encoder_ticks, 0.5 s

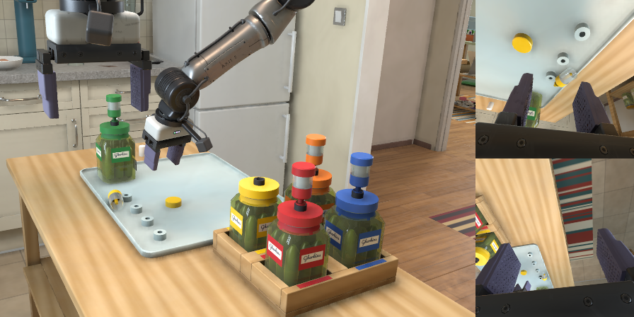R joints 57 11 -70 84 56 -98 65, 518 10 1190, 0 0 -100, 0 -100 0, 94. L joints 33 54 -115 115 36 -51 -82, 90 258 953, -29 -8 -95, 25 -97 0, 51. Torso joints 676. Base. Camera 1127 -144 1330, -82 47 -32, 49 87 4
2692,2168,1251,3004,2682,936,2790,94,2425,2668,740,3359,2455,1463,1117,51,676,0,0,2048

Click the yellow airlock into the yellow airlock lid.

2692,2168,1251,3004,2682,937,2790,94,2355,2413,656,3175,2465,1397,984,51,676,0,0,2048
